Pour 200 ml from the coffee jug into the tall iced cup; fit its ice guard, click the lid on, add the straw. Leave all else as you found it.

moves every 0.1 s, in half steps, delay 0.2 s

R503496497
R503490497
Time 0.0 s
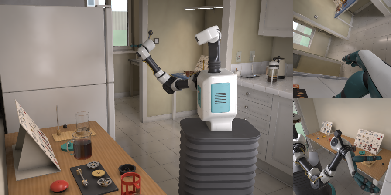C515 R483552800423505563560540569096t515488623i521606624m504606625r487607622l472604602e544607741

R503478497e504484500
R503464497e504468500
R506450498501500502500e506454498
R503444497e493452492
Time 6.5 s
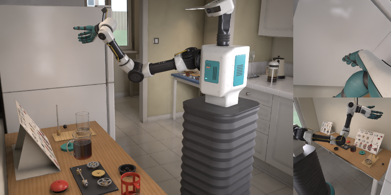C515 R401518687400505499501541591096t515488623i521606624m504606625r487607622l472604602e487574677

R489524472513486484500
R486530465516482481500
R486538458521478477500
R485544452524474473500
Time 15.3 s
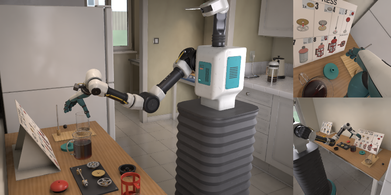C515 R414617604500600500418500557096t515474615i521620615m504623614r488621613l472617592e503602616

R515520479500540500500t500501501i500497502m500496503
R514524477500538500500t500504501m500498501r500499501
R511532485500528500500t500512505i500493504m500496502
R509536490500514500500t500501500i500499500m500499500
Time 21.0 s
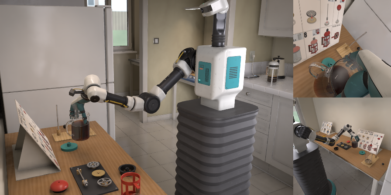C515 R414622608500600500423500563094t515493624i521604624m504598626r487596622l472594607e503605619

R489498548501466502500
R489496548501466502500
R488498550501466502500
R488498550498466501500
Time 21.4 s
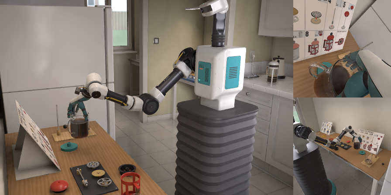C515 R410624618500600500410500543094t514492624i521604624m504598626r488596622l472594607e503609632

R488498552496468501500
R489496554492470501500t500530503
R490496556490470502500
R490494556486472501500
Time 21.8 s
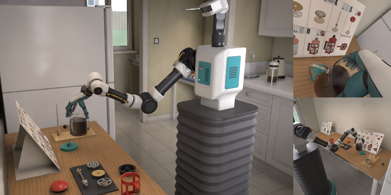C515 R407625628500600498402500521094t514492624i521604624m504598626r488596622l472594607e502610647

R492494555480478504500
R495492552475484503500
R500492548473490502500
R500490543470494501500t501530503i498483504r500496501
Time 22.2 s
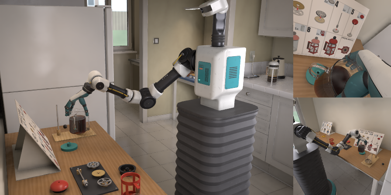C515 R405626639500599487400500503094t514492624i521604624m504598626r488596622l472594607e502607668

R502492538470498499500
R503490533470500499500
R503492533471500499500
R502490532472502500500i498481504r501497500l500499501
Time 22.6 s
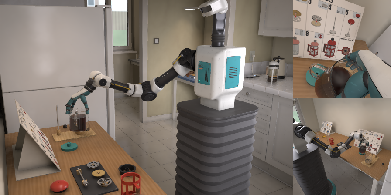C515 R404626647501595468400500498095t514493624i521606624m504598626r487596622l472595607e505601686

R503490529477502501500
R504490520483502500500
hold
R503492503496500501500
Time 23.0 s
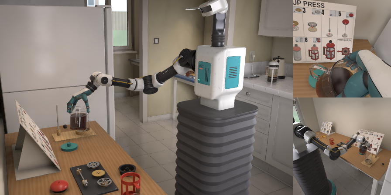C515 R404625652501588452400500499093t514493624i521604625m503598626r487596622l472594607e507594696

hold
hold
hold
hold
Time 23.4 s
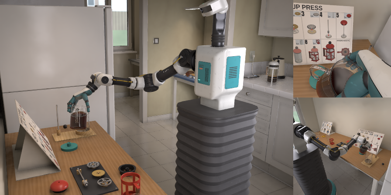C515 R404625653500586450400500499093t514493624i521603625m503598626r487596622l472594607e508594697

Rt502529504i498485504r501496501l500501500
hold
hold
Rr501498500l500498501
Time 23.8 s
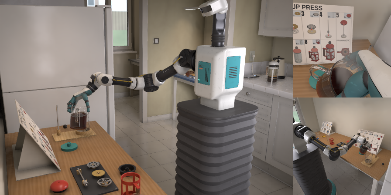C515 R404625653500586450400500499096t514491624i521606624m503598626r487596622l472595607e508594697

Ri498489502m501486499r502496500
hold
hold
Rt499527503i499493502m501487500r501494501l501499500
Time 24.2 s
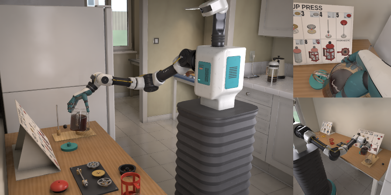C515 R404625653500586450400500499088t515494625i520598626m503597625r487597622l471594607e508594697

hold
hold
Rt498527503r502496500l502501500
hold
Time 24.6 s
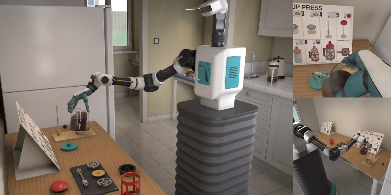C515 R404625653500586450400500499089t516493625i520598626m503596626r487596622l471593608e508594697

hold
Rt499527503l501498501
Rr501494501l500499500
hold
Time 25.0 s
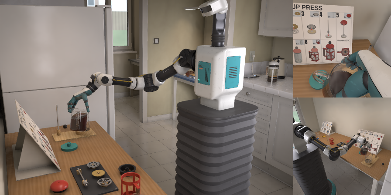C515 R404625653500586450400500499089t514494625i520599626m503596626r487597622l472595607e508594697

hold
Ri499493502r502496500
hold
hold
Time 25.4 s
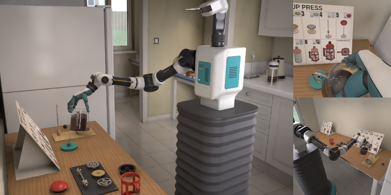C515 R404625653500586450400500499089t515494625i520599626m503596626r487597622l471594607e508594697

Rt499527503i499493502r501496501
Rr501495501
hold
Ri499494501r501496500
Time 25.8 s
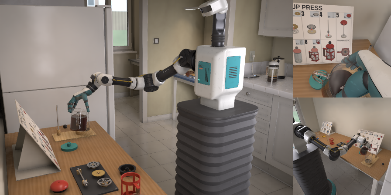C515 R404625653500586450400500499089t515493625i520598626m503596626r488597622l471594608e508594697

hold
hold
Rt498526503l502499500
hold
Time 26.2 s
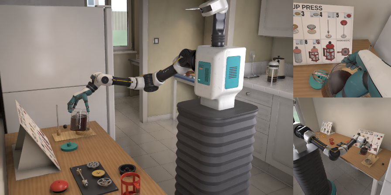C515 R404625653500586450400500499088t515494625i520597627m503596626r488597622l471594608e508594697

hold
hold
hold
hold
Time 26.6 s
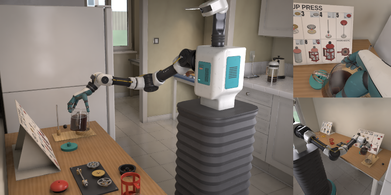C515 R404625653500586450400500499088t515494625i520597627m503596626r488597622l472594608e508594697

R510494483508494499500t497526503i499496501r501495501
R517498467519490499500
R521500455525488499500
R519498456526488500500
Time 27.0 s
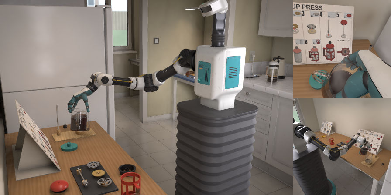C515 R405625651502588453400500497089t515493625i520598627m503596626r488597623l472594608e507596694

R522498457526486500500t497526503m502488500r501496500l501498501
R523498461524482501500
R526500468520476501500
R530500477515470500500
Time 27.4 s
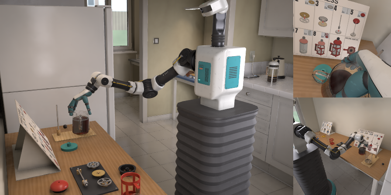C515 R409627643506595470401502488089t514493625i520598626m504596626r488597623l471593608e505603683

R532500489511466500500
R531498496504462500500
R531498503503460501500
R529498503501460502500
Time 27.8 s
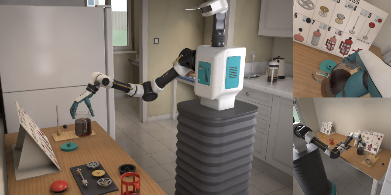C515 R414629640511597481406504467089t514494625i520598626m504596626r488597622l471593608e506603683

R531500503500462500500
R531498503500462500500
R531498503500462500500
R531498503500462500500t498525503i500495501m500487499r500495501l502498501
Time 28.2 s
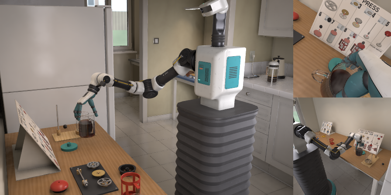C515 R420630640515598484418504443089t514494625i520598626m504597626r488597622l471593608e506600689

R529498503500462500500
R531500503500462500500
R531500503500462500500l502497501
R531498503501462502500
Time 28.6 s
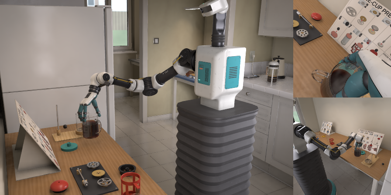C515 R426632641519598489436504423088t514494625i521598626m504597626r487597623l471593608e506597691

R529498503501462502500
R531498503500462500500
R531498503500460500500
R531498503500462500500
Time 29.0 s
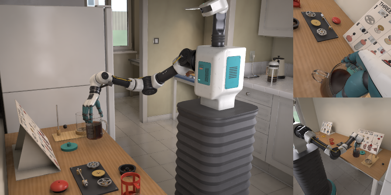C515 R431633642521598494459504409088t514494625i521598626m504597626r487597623l471593608e505597690

R531500503500462500500
R531502503500462500500
R524508501500464500500
R518514501501468502500
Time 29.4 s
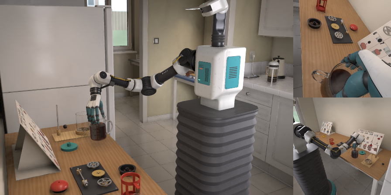C515 R437635643522598500485503401088t514494625i521598626m504597626r487597623l471593608e504598688

R509518501501474502500
R505518502500482500500
R504514500500490500500
R504508500m501486499l503496501
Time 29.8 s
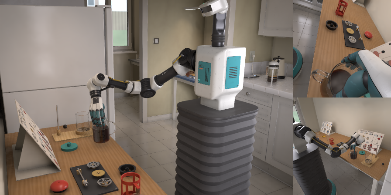C515 R440639644521598504506503400088t514494625i521598626m504597626r487597623l471593608e502600682

R504502500
hold
hold
hold
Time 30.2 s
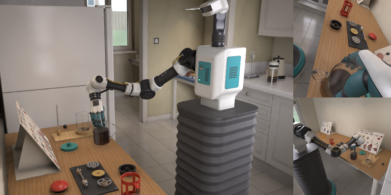C515 R440642644521598505509503400089t515494625i521598626m504597626r488597623l472592608e502601681

R504500499501500504500
R507502497502500506500
R509504496503500507500
R509508496504500505500t497518503i499496501m500490500r500496501l501498501
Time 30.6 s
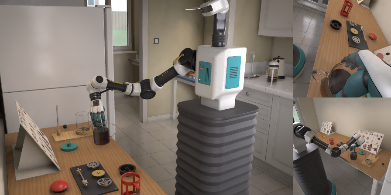C515 R440642644519598505509503400089t515494625i521598626m504597626r488597623l472592608e503601682

R506506498503500503500t499506501i500499500m500497500r500499500l500499500
Rt500499500i500501500m500501500r500501500l500501500
R502504499t500498499i500503499m500503500r500503500l500503499
Rt499497498i500505498m500505500l501503499
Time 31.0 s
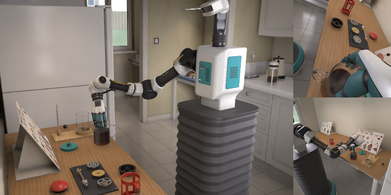C515 R441642643516599507509505401091t516492624i521598626m504597626r488597623l472593608e504602684

Rt498487493i499514493m500517495r500516495l499516491
Rt497484491i499516491m500514495r500515494l500519488
Rt500490495i499516490m500510495l500514491
R502494499t500499499i500504496r500504498
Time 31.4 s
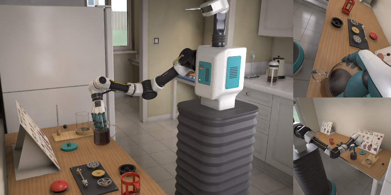C515 R441643643516598507509506401096t516483620i521608623m504609624r488608620l472604603e504602683

R501476497t497503501i500499500r500502499
R496456495t498502501m500501500
R493442494t502501501i500498502
R493438494
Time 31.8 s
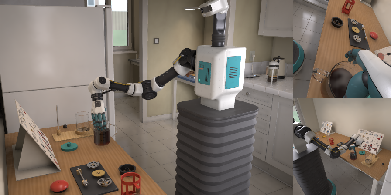C515 R441641643516598507509506401096t513479617i521616618m504615620r487615617l472613596e504601684

R494442496t501500500
R497454497
R499474498
hold
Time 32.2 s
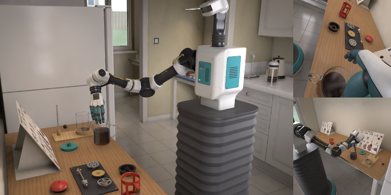C515 R439630642516598507509506401096t516479618i521614619m504615620r487615617l472613596e500597684

R502496499
hold
hold
B502504497
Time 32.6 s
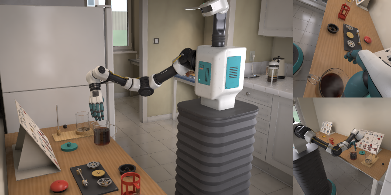C515 R439628642516598507509506401096t515479618i521614619m504615620r487615617l472613596e500597683

B506514487
B511529474
B516542463
B520549456
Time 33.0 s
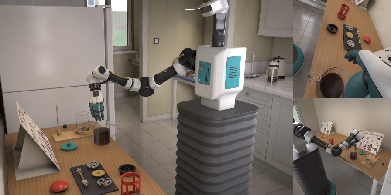C515 R440628643517598506506505400096t515479618i521614619m504615620r487615617l472613596e504597680

B521551454
B520547457
R495502509 B516538466
B510524478
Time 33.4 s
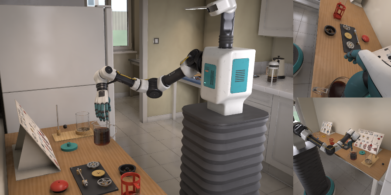C515 R449627637517598505494506400096t515479618i521614619m504615620r487615617l472613596e517597668

hold
hold
hold
hold
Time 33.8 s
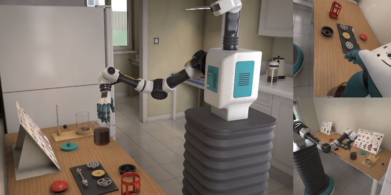C515 R451628636517598504488506401096t515479618i521614619m504615620r487615617l472613596e520596665

hold
hold
hold
hold
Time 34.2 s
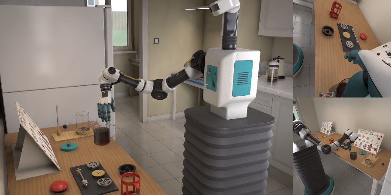C515 R452628637517598503488506401096t515479618i521614619m504615620r487615617l472613596e520597664

hold
hold
hold
R503496497504504500500t500498499i500503498m500503498r500503498l500502498
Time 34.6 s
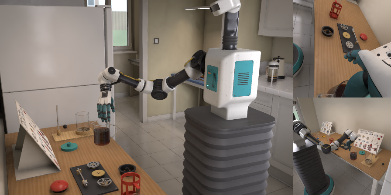C515 R452628637517598504488506401096t515479618i521614619m504615620r487615617l472613596e520597664

R505496496508508503500t500497498
R506496498513514506500
R506494500520522507500
R506494500523532510500
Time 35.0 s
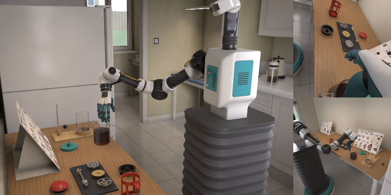C515 R452628637516598506485509402096t515477617i521617618m504618619r487618615l472613596e522597666

R508492499525540514500
R509492501524544516500
R509490501522546517500
R507490501516548519500
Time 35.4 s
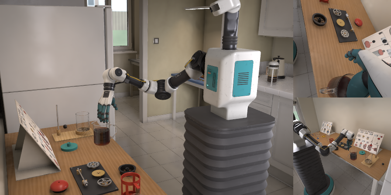C515 R452627637512597519461522411096t515476616i521617617m504618618r487618615l473613596e528598670

R507488501513548521500
R507490501508546520500
R508490503504544522500
R508490503503542523500
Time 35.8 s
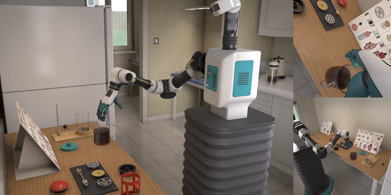C515 R454626638507596527431524431096t515476616i521617617m504618618r487618615l473613596e535598675

R508490503500542522500
R508490503496540521500
R508492503494538522500
R508492503494538522500
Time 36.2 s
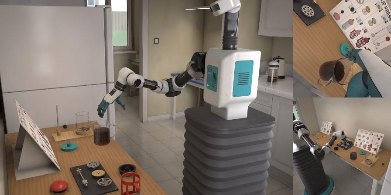C515 R455624640500597526411512455096t515476616i521617617m504618618r487618615l472613596e541596680

R507494501491536521500
R506496504489536522500
R506498504487534522500
R508500503485534521500
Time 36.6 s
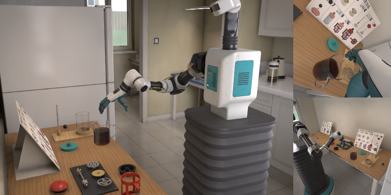C515 R456623641492597522402496479096t515476616i521617617m504618618r487618615l472613596e547594684

R508500503483534522500
R508502503481534523500
R506506504477536522500
R506508504470538523500
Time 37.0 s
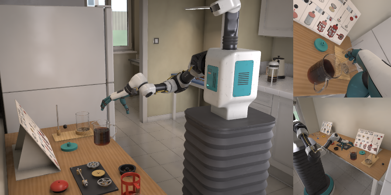C515 R457623642481597514402480505096t515476616i521617617m504618618r487618615l472613596e552594686

R507510506467540524500
R509512505463544526500
R509516505457548528500
R509518505453550527500
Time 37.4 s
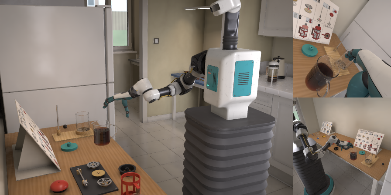C515 R458625643467594501412469535096t515476616i521617617m504618618r487618615l472614595e559599684

R509520505449552529500
R509522505447554530500
R510524503450556531500
R509524501454554529500
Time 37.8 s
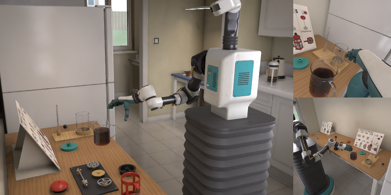C515 R459629644446583486438472573096t515476616i521617617m504618618r487618615l472614595e569613673

R508524499457552528500
R506520500466542522500
R504518500475534519500
R502512499484524513500
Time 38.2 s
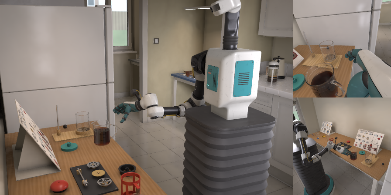C515 R460633645426565486474491596096t515476616i521617617m504618618r487618615l472614595e574624656

R501506497490516508500
R501500497495506504500
hold
R499498498500500500500
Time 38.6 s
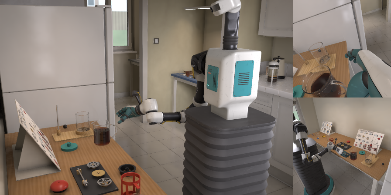C515 R460635646419557491489500599096t515476616i521617617m504618618r487618615l472614595e575627650

hold
hold
R483510496
R465522494500498500500
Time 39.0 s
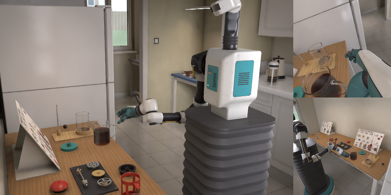C515 R460635646418557491490500599096t515476616i521617617m504618618r487618615l472614595e575627650

R454530493500496500500
R451532491t500501501i500499501m500499501r500499501l499500500
R451534491t501501501
R451534491t500502501i500498501m500498501r500498501
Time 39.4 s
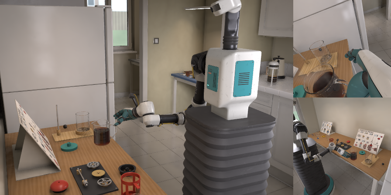C515 R454640645419557490488500599096t515476616i521617617m504618618r487618615l472614595e570629646

R449532492t500504501i500497501m500498500
R451530491t499502501i500498501m500498501r500498501l500500499
R458526493t500502501i500498501
R467522494t500498500i501500500
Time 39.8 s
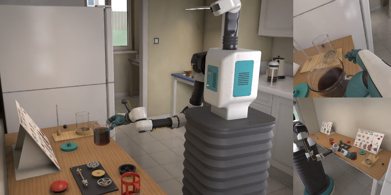C515 R443648644419557490488500599096t515479617i521614619m504616619r487617616l472612596e561630640

R481512497t500499500
hold
Rt500501500
Rt500506503i500495503m500494504r500494503l500492505
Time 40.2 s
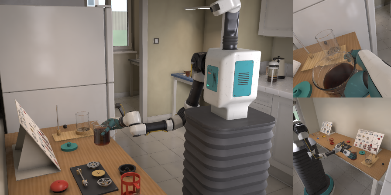C515 R437652643419557490488500599096t515478618i521614619m504615620r488615617l472610598e557630638

Rt500511506i500489506m500488505r500488505l500486508
Rt500511506i500489506m500487504r500489504
Rt500511503i500488503m500488501r500491502l499494503
Rt500511501i499500500m500487500r500486501l499496502
